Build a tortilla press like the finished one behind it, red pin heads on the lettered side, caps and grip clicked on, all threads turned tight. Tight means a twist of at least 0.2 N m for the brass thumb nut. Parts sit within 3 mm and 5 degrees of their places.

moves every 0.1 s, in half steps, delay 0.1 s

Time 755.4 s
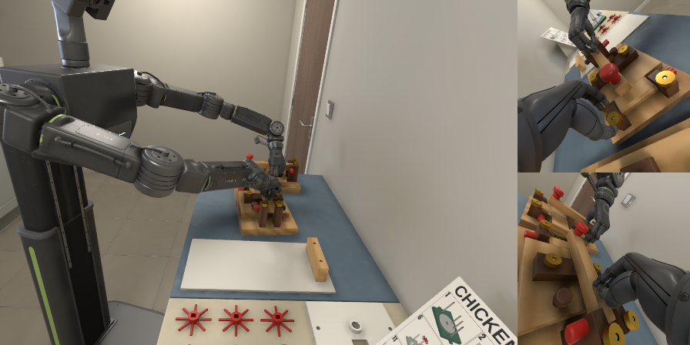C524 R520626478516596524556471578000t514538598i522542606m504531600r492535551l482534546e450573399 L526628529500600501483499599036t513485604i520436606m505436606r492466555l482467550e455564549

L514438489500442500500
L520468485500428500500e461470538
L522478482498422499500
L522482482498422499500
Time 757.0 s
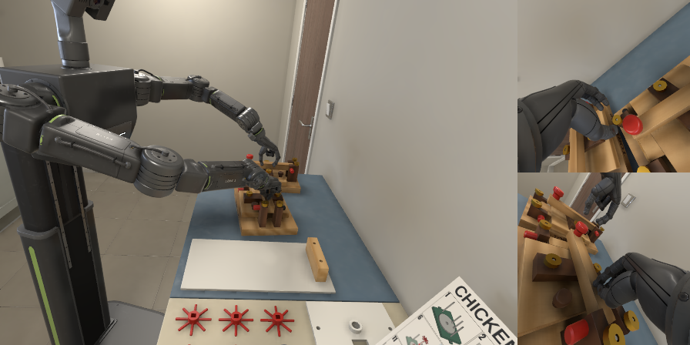C524 R520626478516596524556471578000t514538598i522542606m504531600r492535551l482534546e450573399 L518613524500600500403500477036t513485604i520436606m505436606r492466555l482467550e438552565

L419520504500424500500e504496498
R496532499 L431526503500436503500e520480491
Re494512511 L446530503500448503500e532456483
Re494512511 L459538506502458504500e539448478
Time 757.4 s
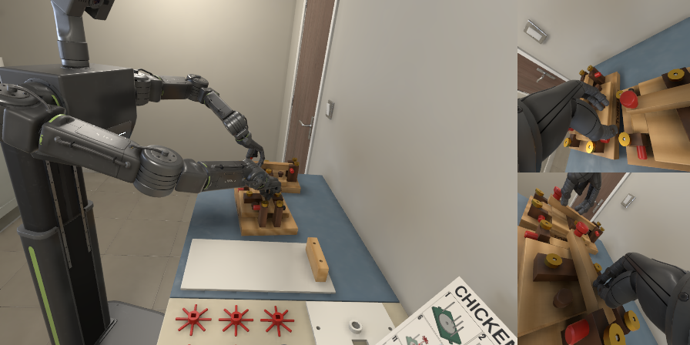C524 R520626478516596524556471578000t514538598i522542606m504531600r492535551l482534546e450573400 L505616524501600499421500439036t513485604i520436606m505436606r492466555l482467550e438551565

L475556508503472503500e540464476
L486568507e537490476
L496566505502494501500e529506480
L500550500
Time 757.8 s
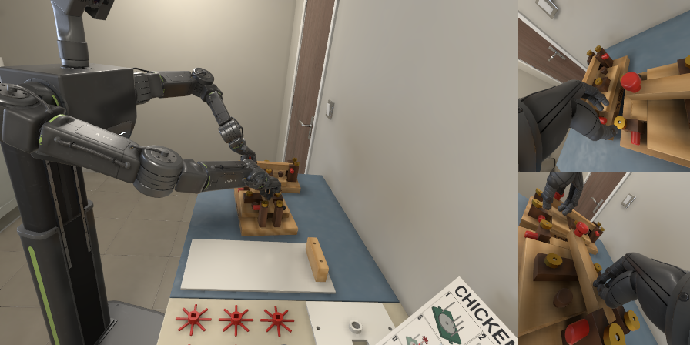C524 R520626478516596524556471578000t514538598i522543606m504531600r492535551l482534546e450573400 L499624525500600500433500426036t513485604i520436606m505436606r492466555l482467550e444545561

hold
L503512500
hold
hold
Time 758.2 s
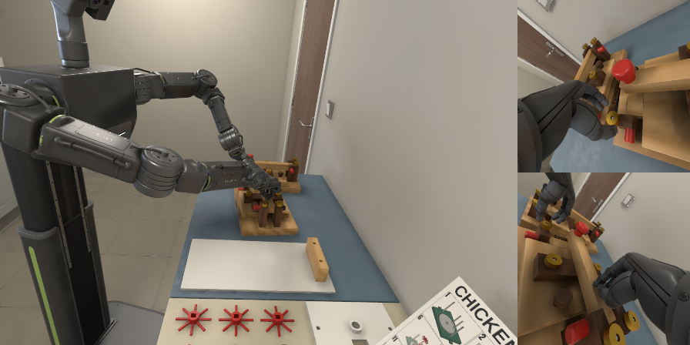C524 R520626478516596524556471578000t514538598i522542606m504531600r492535551l482534546e450573400 L499630525500600500434500425036t513485604i520436606m505436606r492466555l482467550e447546560

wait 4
L504502501
hold
hold
hold
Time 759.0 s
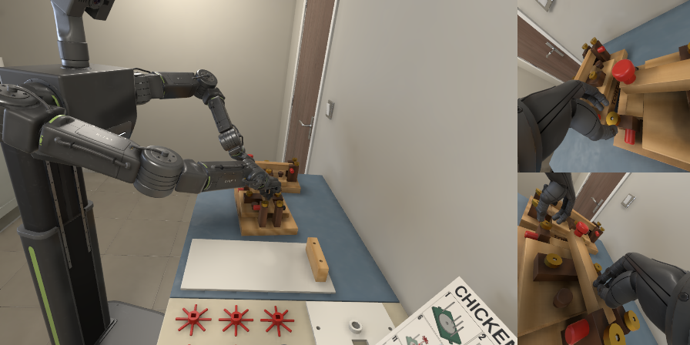C524 R520626478516596524556471578000t514538598i522542606m504531600r492535551l482534546e450573400 L499630525500600500434500425036t513485604i520436606m505436606r492466555l482467550e447546559

L500512500
L497524500
L497528500
L500526500
L503516500
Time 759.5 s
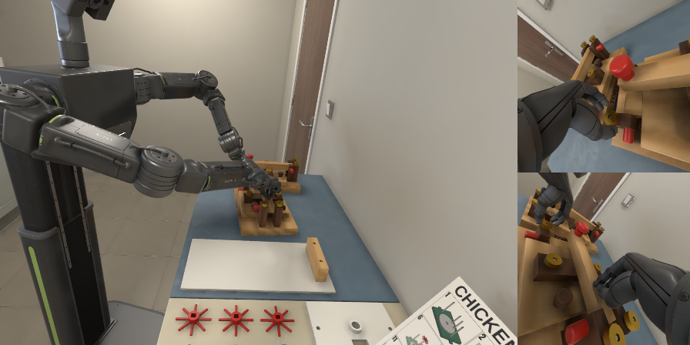C524 R520626478516596524556471578000t514538598i522542606m504531600r492535551l482534546e450573400 L499633525500600500434500425036t513485604i520436606m505436606r492466555l482467550e447547559

hold
hold
hold
L503502500499502502500t500498501i500504500m500504500
Lt500495501i500506500m500506500
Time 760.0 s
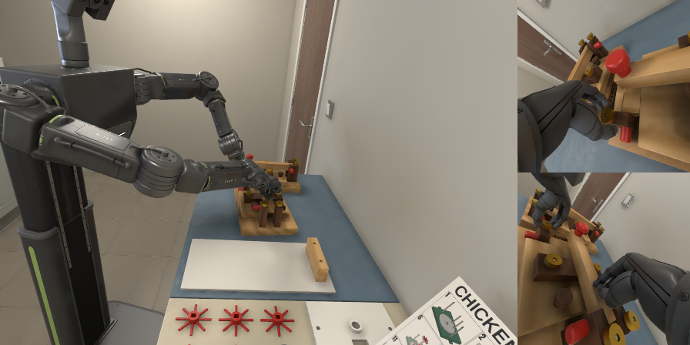C524 R520626478516596524556471578000t514538598i522542606m504531600r492535551l482534546e450573400 L499635525500600500434500425036t513485604i520436606m505436606r492466555l482467550e448548558

Lt500495500i500506500m500506500
L502502501500500500500t500494500i500506500m500506500
Lt500494500i500506500m500506500
Lt500495500i500506500m500506500
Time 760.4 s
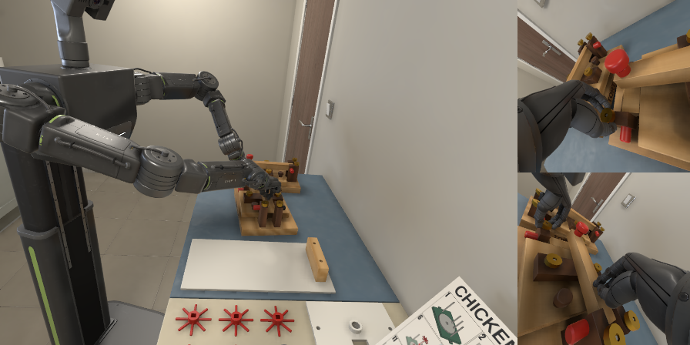C524 R520626478516596524556471578000t514538598i522542606m504531600r492535551l482534546e450573400 L499635525500600500433500426024t513480605i520443606m505443606r492466555l482467550e448548558

Lt500498499i500502499m500502499
Lt502479492i498511496m500511495r500500499l500500499
L501502498t505461479i496520491m499519489r500500497l501500498
Lt507453467i495526487m499525484
Lt507455469m500524486l501499498
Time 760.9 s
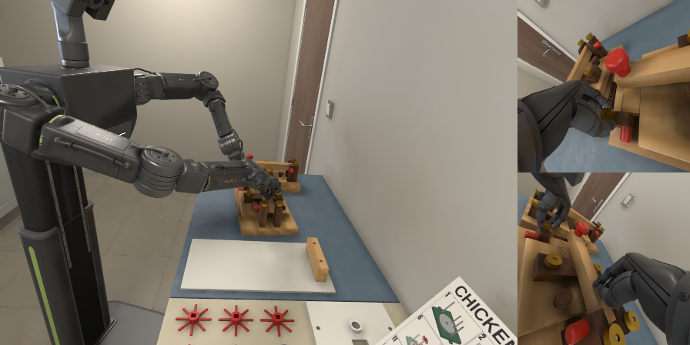C524 R520626478516596524556471578000t514538598i522542606m504531600r492535551l482534546e450573400 L499635525500600500433500426016t513476604i520446605m504447605r492466554l482467549e448548558

Lt506455469i496528486r500500498l501500498
Lt506456469i494527486r500500498l500500498
Lr500500498l500500498
hold
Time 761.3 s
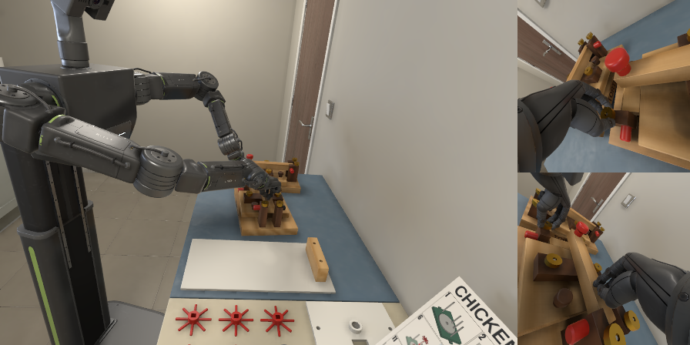C524 R520626478516596524556471578000t514538598i522542606m504531600r492535551l482534546e450573400 L498635525500600500433500425014t514474604i522447605m504448605r492466551l483467546e448548558

Lr500500498l500500498
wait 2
L503500500500510500500r500499498l500499499
L503500500500522500500e477510515
L504500501500530500500
